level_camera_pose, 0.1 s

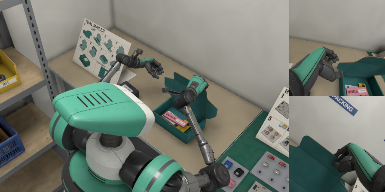R 260 996 1092, 33 77 55, 40 -64 65, 0, tips 19 39 123, 25 53 125, 4 49 124, -13 47 121, -28 49 109. L 83 1047 1243, 67 65 -36, -45 -2 -89, 36, tips 15 -22 124, 21 -73 125, 4 -73 125, -12 -73 122, -28 -75 109. Base. Camera 1269, 0 70 72, 100 0 0
R565749523533577555540436565000t500500500i500500500m500500500r500500500l500500500 L521762561567565464455498411036t500500500i500500500m500500500r500500500l500500500 B500500500

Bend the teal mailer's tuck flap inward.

R563751521539564567534423554000t499528486i494484492m501492495r501497498l500500501 L521762561567565464455497411036l501500500
